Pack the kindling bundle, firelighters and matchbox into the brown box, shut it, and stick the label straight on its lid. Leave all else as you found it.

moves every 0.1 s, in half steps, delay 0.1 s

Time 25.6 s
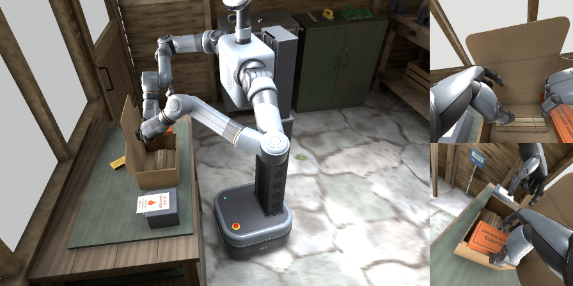C538 R423683510501600496497496400036t516507624i526573625m506545563r486543556e428630629 L424664480476588540589504545044t517495624i527413625m506456575r487460566e536651434

R492512417499504502500e488508416 L503394453527470514500
R492504438 L503404459523474513500
R493500457 L503418466520478512500
R496500476 L501434473516484511500
L501454480510488507500
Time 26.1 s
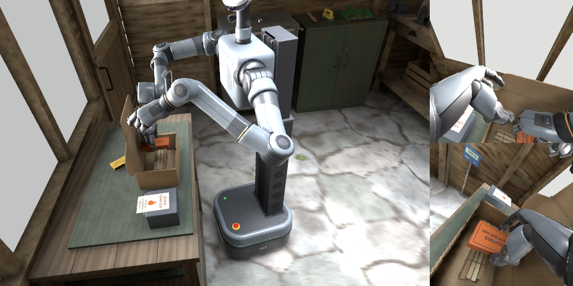C538 R421685492500600497495497400036t516507624i526573625m506545563r486543556e425633608 L424639468455574551575501566044t517495624i527413625m506456575r487460566e538652435

L501476490
L501492498
R502500501 L500498500500500500500
hold
hold
hold
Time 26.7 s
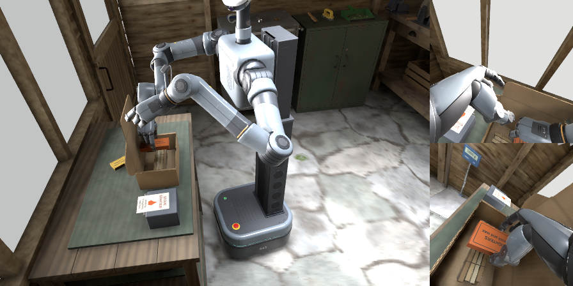C538 R421685491500600496495496400036t516507624i526573625m506545563r486543556e425633607 L424634466452571551573500569044t517495624i527413625m506456575r487460566e537652435

R503510490
R507524483
R506544487500498500500
R501558496
R500558500
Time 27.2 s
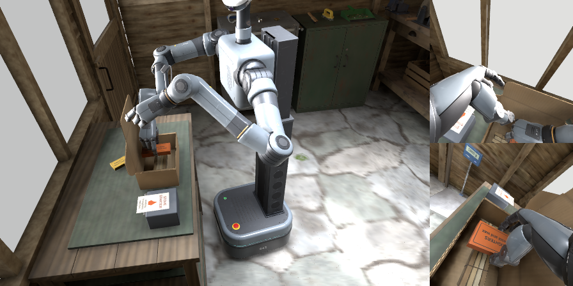C538 R422692489500600496496496400036t516507624i526573625m506545563r486543556e426636605 L424634466452571551573500569044t517495624i527413625m506456575r487460566e537652435

R499550502
R499538502t503511500
R501528502
R502512499
R500504500
